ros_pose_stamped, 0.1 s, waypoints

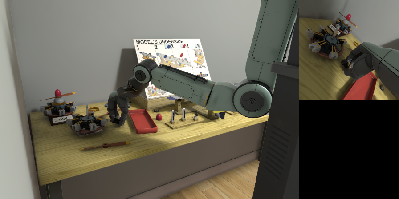R 433 359 830, 7 4 -100, 87 48 8, 17, tips 18 38 148, 31 73 150, 8 74 149, -14 52 68. Camera -414 446 1196, 92 -23 -31, -24 -97 2
pose: {position: {x: 0.4335, y: 0.3587, z: 0.8298}, orientation: {x: 0.508, y: 0.861, z: 0.032, w: 0.019}}
gripper: {position: 0.0166}
thumb: {thumb_x: 0.0185, thumb_y: 0.0379, thumb_z: 0.1483}
index: {index_x: 0.0314, index_y: 0.0730, index_z: 0.1501}
middle: {middle_x: 0.0076, middle_y: 0.0742, middle_z: 0.1495}
ring: {ring_x: -0.0136, ring_y: 0.0522, ring_z: 0.0676}

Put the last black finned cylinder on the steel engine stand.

pose: {position: {x: 0.4331, y: 0.3590, z: 0.8262}, orientation: {x: 0.508, y: 0.861, z: 0.033, w: 0.020}}
gripper: {position: 0.0015}
thumb: {thumb_x: 0.0195, thumb_y: 0.0487, thumb_z: 0.1458}
index: {index_x: 0.0294, index_y: 0.0671, index_z: 0.1481}
middle: {middle_x: 0.0077, middle_y: 0.0708, middle_z: 0.1486}
ring: {ring_x: -0.0136, ring_y: 0.0523, ring_z: 0.0676}
